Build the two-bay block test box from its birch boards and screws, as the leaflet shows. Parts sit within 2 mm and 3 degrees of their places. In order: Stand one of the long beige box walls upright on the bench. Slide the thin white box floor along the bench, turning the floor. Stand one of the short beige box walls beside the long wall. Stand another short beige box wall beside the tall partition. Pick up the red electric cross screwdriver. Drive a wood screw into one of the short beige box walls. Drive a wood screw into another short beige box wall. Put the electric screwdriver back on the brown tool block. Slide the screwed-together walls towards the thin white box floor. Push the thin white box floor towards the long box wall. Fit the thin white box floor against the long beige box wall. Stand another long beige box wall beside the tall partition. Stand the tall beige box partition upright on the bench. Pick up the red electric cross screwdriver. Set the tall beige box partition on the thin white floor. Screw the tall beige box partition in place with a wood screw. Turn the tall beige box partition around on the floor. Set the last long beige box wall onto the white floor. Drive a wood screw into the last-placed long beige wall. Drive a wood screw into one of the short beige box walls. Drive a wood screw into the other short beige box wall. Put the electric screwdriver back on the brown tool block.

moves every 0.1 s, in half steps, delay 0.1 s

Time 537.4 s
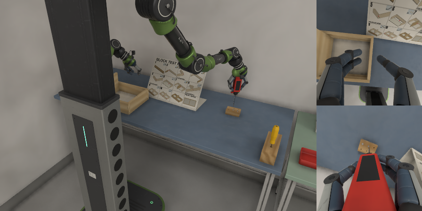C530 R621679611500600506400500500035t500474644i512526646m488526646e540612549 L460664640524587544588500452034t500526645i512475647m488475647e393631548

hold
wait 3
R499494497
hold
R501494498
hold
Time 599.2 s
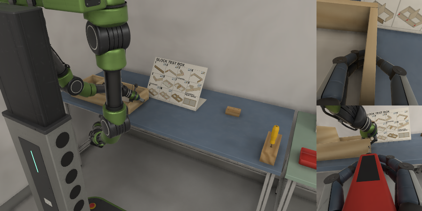C530 R430714579549506587587501451035t500474644i512526646m488526646e455651472 L465719643533569565588502453008t500513644i512487646m488487646e384644553

hold
hold
R501496503 L496508494
R500496504 L495508491
R502496505
L494508489
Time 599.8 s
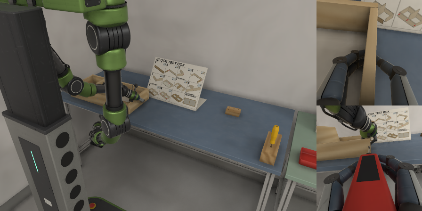C530 R430714579549506587587501451035t500474644i512526646m488526646e455651472 L465719643533569565588502453008t500513644i512487646m488487646e384644553

hold
R504496506
R503496508
L492508488
R503496508
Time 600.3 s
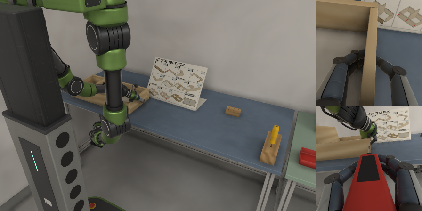C530 R430714579549506587587500451035t500474644i512526646m488526646e455651472 L465719643533569565588502453008t500513644i512488646m488487646e384644553

hold
R503496508
hold
R504496511
hold
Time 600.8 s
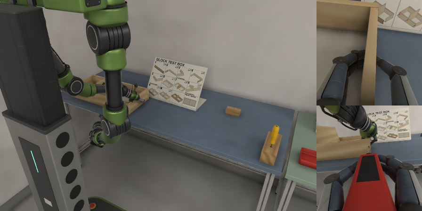C530 R430714580549506587587500451035t500474644i512526646m488526646e455651472 L465719643533569565588502453008t500513645i512488646m488488646e384644553

hold
hold
R504494511
hold
Rt500539480i500465484m500467487
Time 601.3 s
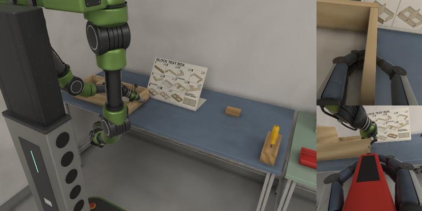C530 R430714580549506587587500451035t500474644i512526646m488526646e455651472 L465719643533569565588502453008t500513645i512488646m488488646e384644553

hold
hold
L493508486
R504496511 L493510486
L492512483
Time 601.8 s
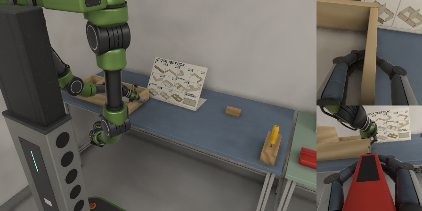C530 R430714580549506587587500451035t500474644i512526646m488526646e455651472 L465719643533569565588502453008t500513645i512488646m488488646e384644553

R505496513 L490514482
R507496514 L489516480
R506496516t500540479i500467487m500466486 L490516478
R506496516 L488518477
R506496516
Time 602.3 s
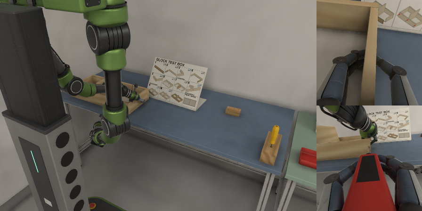C530 R430714580549506587587500451035t500474644i512526646m488526646e455651473 L465719643533569565588502453008t500513645i512488646m488488646e384644553

hold
R506496516
hold
R506494516
R506494516
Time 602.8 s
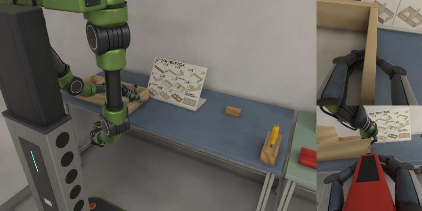C530 R430715581549506587587500451035t500474644i512526646m488526646e454651473 L465719643533569565588502453008t500513645i512488646m488488646e384644553

hold
R506496516
R506496516
hold
R506494516
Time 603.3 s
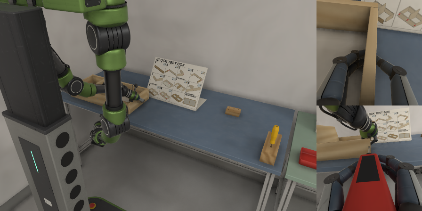C530 R431715581549506587587500451035t500474644i512526646m488526646e454651473 L465719643533569565588502453008t500513645i512488646m488488646e384644553

R508494517
hold
hold
R506496516
R506496516
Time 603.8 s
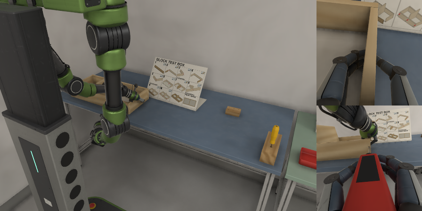C530 R431714581549506587587499451035t500474644i512526646m488526646e454651473 L465719643533569565588502453008t500513645i512488646m488488646e384644553

R506496516
R508494517
hold
hold
R508496517
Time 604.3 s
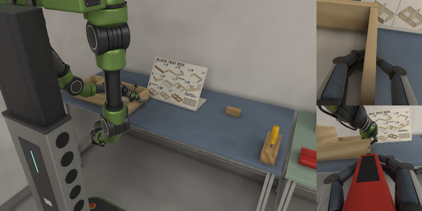C530 R431715582549506587587499451035t500474644i512526646m488526646e454651473 L465719643533569565588502453008t500513645i512488646m488488646e384644553

hold
hold
hold
R506494516
L489520475
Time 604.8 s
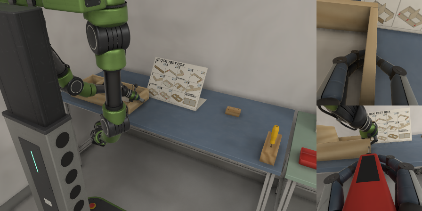C530 R431715582549506587587499451035t500474644i512526646m488526646e454651474 L465719643533569565588502453008t500513645i512488646m488488646e384644553

R505494518
hold
R507494519
hold
hold
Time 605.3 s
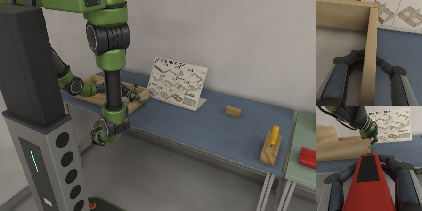C530 R431715582549506587587499451035t500474644i512526646m488526646e454651474 L465719643533569565588502453008t500513645i512488646m488488646e384644553

hold
R507494519
hold
hold
R509494519
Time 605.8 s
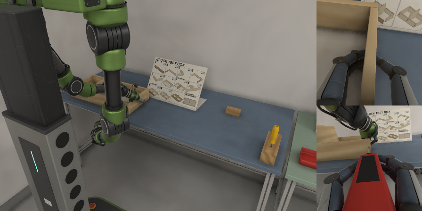C530 R431715583549506587587499451035t500474644i512526646m488526646e454651474 L465719643533569565588502453008t500513645i512488646m488488646e384644553

hold
hold
hold
R509494519
hold
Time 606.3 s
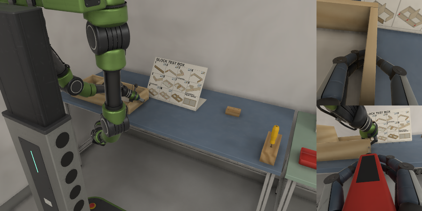C530 R432715583549506587587499451035t500474644i512526646m488526646e454651474 L465719643533569565588502453008t500513645i512488646m488488646e384644553

hold
R509496519
hold
R509494519
hold
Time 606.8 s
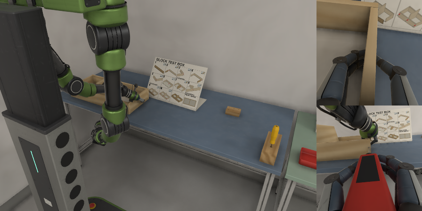C530 R432715583549505587587499451035t500474644i512526646m488526646e454651474 L465719643533569565588502453008t500513645i512488646m488488646e384644553

R509494519
hold
hold
R508494521
hold
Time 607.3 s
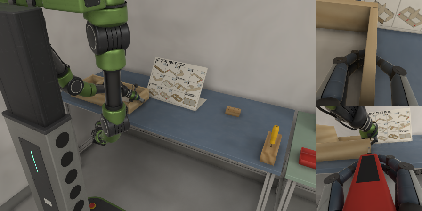C530 R432715583549506587587499451035t500474644i512526645m488526646e454651474 L465719643533569565588502453008t500513645i512488646m488488646e384644553

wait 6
L488520473
hold
hold
hold
R508494521
R510494522
hold
hold
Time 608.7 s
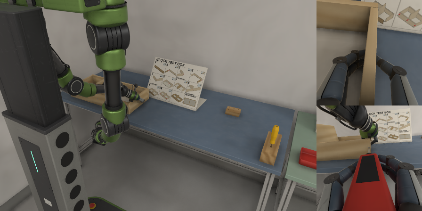C530 R432715583549505587587498451035t500474643i512526645m488527646e454651475 L465719643533569565588502453008t500513645i512488646m488488646e384644553

hold
L489518475
R509494519 L491516476
R507494519 L492514479505500498500
R506494516502500505500 L493510481503500497500
R505496513 L493508486
R504496511501500503500 L494504489503500499500
R501498507 L495502491
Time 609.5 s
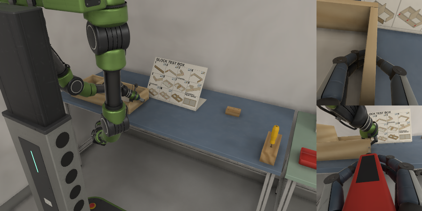C530 R432715584549505587587497451035t500474644i512526646m488527646e454651475 L466719643532569564588502453008t500513644i512488646m488488646e384644553

R501498503501500503500 L497500492503500499500
R498498499 L496498494
R497498497
R494498489
R490498482499500502500 Lt500471482i500525488m500525488
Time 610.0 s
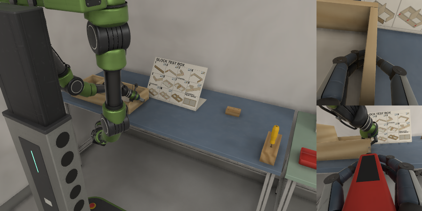C530 R432715583549505587587498451035t500474644i512526646m488526646e454651475 L466719643532569564588502453008t500513644i512488646m488488646e384644553

R485500471 L498496495t500489495i500509497m500509497
R481500465 Lt500501500i500499500m500499500
R476498461 Lt500502500i500498500m500498500
R478496462 Lt500502500i500497500m500497500
R481498465 Lt500503500i500497500m500497500
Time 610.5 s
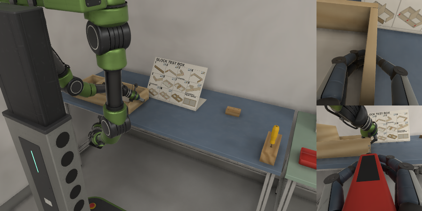C530 R428715576549505587587498451035t500474644i512526646m488526646e455651471 L465718643532569565588502453014t500516645i512485647m488485647e384644552

R486500472 L499500497t500511500i500490500m500490500
R490498482 Lt500509500i500491500
hold
hold
hold
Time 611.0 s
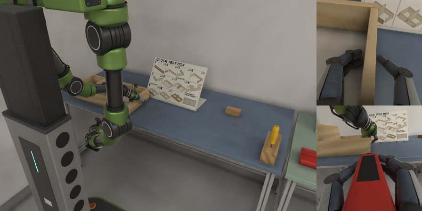C530 R426715573549505587587498451035t500474644i512526646m488526646e456651470 L465718643533569565588502453033t500526645i512475647m488475647e384644552

hold
R504484495 L498488495
R510468492 L495476491
R519446487 L491458485
R526430481 L489444480
R533412480 L487426476
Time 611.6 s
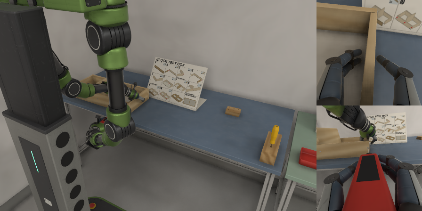C530 R429707571549506587587498451035t500474644i512526646m488526646e462651463 L464713641533569565588502453034t500526645i512475647m488475647e380646548

R537400477 L486414474500500500500
R539392476 L487404476
R540392474 L488398477
R535400476 L488392479
R531410479 L489388482
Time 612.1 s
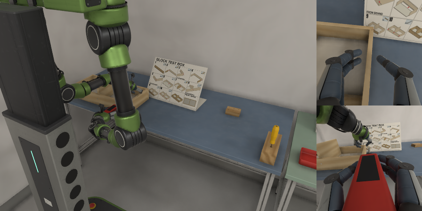C530 R437686566549506587587498451035t500474644i512526646m488526646e474648448 L462692636533569565588502453034t500526645i512475647m488475647e375649540

R524428485 L490394484
R519444487 L491404485
R510466492 L492422488
L493440490
L496464494
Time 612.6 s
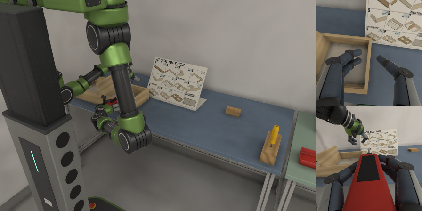C530 R441675564549506587587498451035t500474644i512526646m488526646e478645441 L460673633533569565588502453034t500526645i512475647m488475647e373650539

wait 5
L498498499
hold
hold
B502497500
B508489500
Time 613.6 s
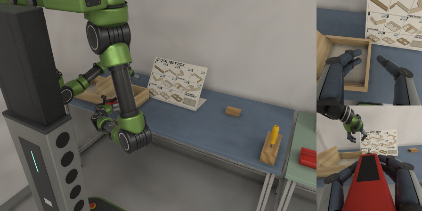C530 R441675564549505587587498451035t500474644i512526646m488526646e479645441 L460671633533569565588502453034t500526645i512475647m488475647e374649539

R501500498 B516477500
B524465499
B530457499
B533452499
B533451500
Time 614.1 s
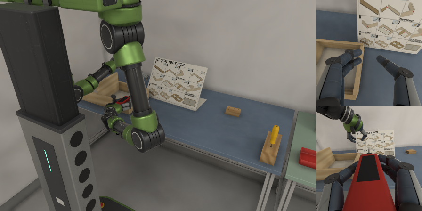C530 R461675566549505587587498451035t500474644i512526646m488526646e501645443 L480671635533569565588502453034t500526645i512475647m488475647e397649541

B532453500
B528460499
B522469499
B514480500
B506491500
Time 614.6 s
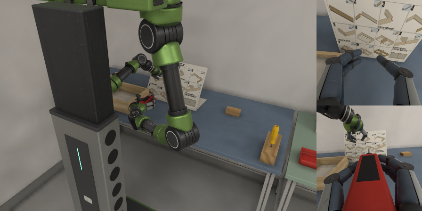C530 R488675568549505587587498451035t500474644i512526646m488526646e525645445 L507671637533569565588503453034t500526645i512475647m488475647e421650543

hold
hold
hold
hold
hold
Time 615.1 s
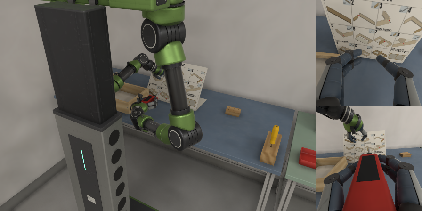C530 R488675568549505587587497451035t500474644i512526646m488526646e525645445 L507671637533569565588502453034t500526645i512475647m488475647e421649543

hold
hold
hold
hold
hold
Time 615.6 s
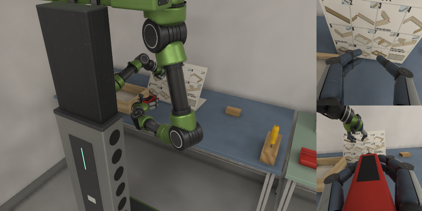C530 R489675568549505587587498451035t500474644i512526646m488526646e525645445 L508671637533569565588502453034t500526645i512475647m488475647e421649543

hold
hold
R514488493499508506500 L484494486t500509501i500491500m500492500
R534478489499518513500 L468490473t500517501i500483500m500483500
R561468481499534522500 L446486454t500521500i500479500m500479500
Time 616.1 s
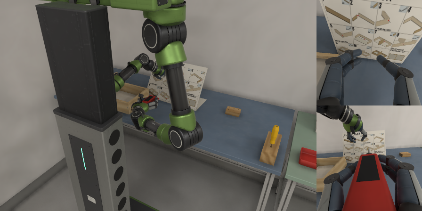C530 R490674568551506586586499449035t500474644i512526646m488526646e526645444 L507671636533569565588502453043t500530646i512471647m488471647e420650541

R583466476500546529500 L430480442
R608468470502558538500 L414478428
R625472466503566543500 L404474422
R635476464505572546500 L400474415
R637478463507574547500 L398474415
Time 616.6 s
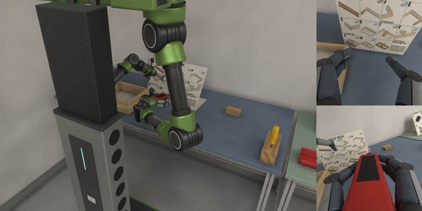C530 R512669562576522561559518421035t500474644i512526646m488526646e523644441 L490666622533569565588502453078t500548645i512453647m488453647e407651524

R637482463510574546500 L405474420
R640484462513574545500 L414476428
R642486463515572544500 L430482442
R644486464518572543500 L448486455
R644486464520572542500 L468492473
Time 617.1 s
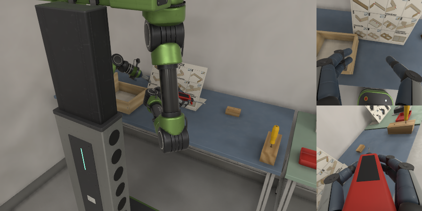C530 R543666553585548519501536407035t500474644i512526646m488526646e509646442 L472661606533569565588502453079t500548645i512453647m488453647e397648506

R646488463521572540500
R646490463522572538500
R648490464524570539500
R646492463527570538500
R649492462528568535500
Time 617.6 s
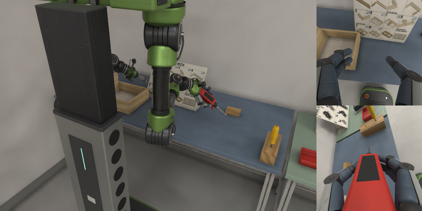C530 R574665545568572487443540428035t500474644i512526646m488526646e501651462 L469661604533569565588502453079t500548645i512453647m488453647e397647503

R648492459529568533500
R650492458530568531500
R649494457533568530500
R649496457533566528500
R649496455534566526500
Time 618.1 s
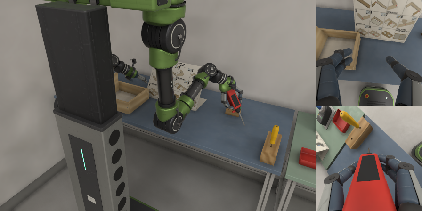C530 R606666537537590478408532475035t500474644i512526646m488526646e517650485 L469661604533569565588502453079t500548645i512453647m488453647e397647503

R649498455534564526500
R648502455535564525500
R645506456534562522500
R635512458534558517500
R621516460530550516500
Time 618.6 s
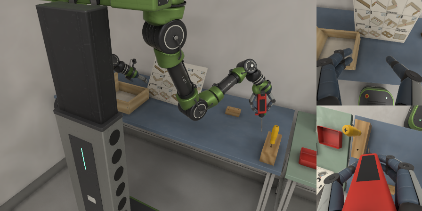C530 R637668528510599491404512527035t500474644i512526646m488526646e546639496 L469661604533569565588502453079t500548645i512453647m488453647e396647503

R594520468524540511500
R568518476519530506500
R537510486
R516502494504508500500i500466485m500467486
hold
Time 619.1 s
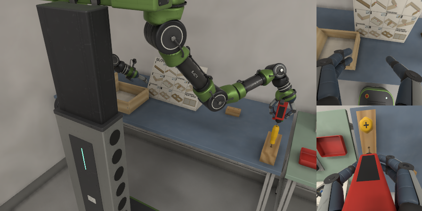C530 R654673523502600505413499550035t500474644i512526646m488526646e559631495 L469661604533569565588502453079t500548645i512453647m488453647e396647503

hold
hold
hold
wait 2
R496492500 L494500499
L493500501
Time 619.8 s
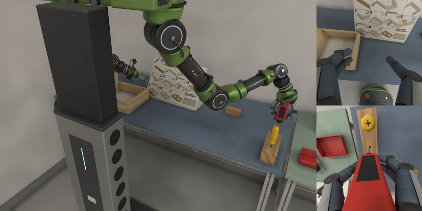C530 R654673523503600505414500551035t500474644i512526646m488526646e559631496 L469661604533569565588502453079t500548645i512453647m488453647e396647503

hold
hold
hold
R496498500
R496502500
R495506502502500501500
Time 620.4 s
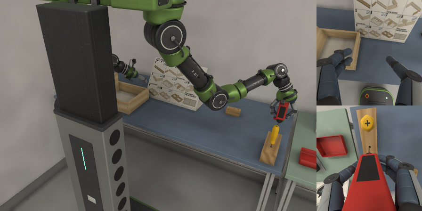C530 R654673523503600505414500551035t500474644i512526646m488526646e559631496 L469661604533569565588502453079t500548645i512453647m488453647e397647503

R495510502
R495510502
R496512500
R497510501
R498510499
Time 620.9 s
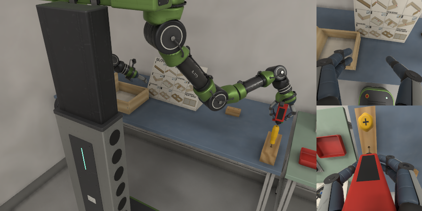C530 R654676524502600506414499551035t500474644i512526646m488526646e558631496 L469661604533569565588502453079t500548645i512453647m488453647e397647503

R498506499501498498500
R496504498
R496504498
R496502498500500500500
hold
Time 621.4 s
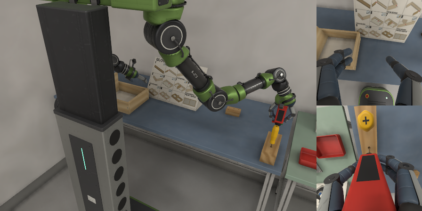C530 R654678524503600506413499550035t500474644i512526646m488526646e558632495 L469661604533569565588502453079t500548645i512453647m488453647e397647503

hold
hold
R496502500
R496512500
R496526500
R498534499
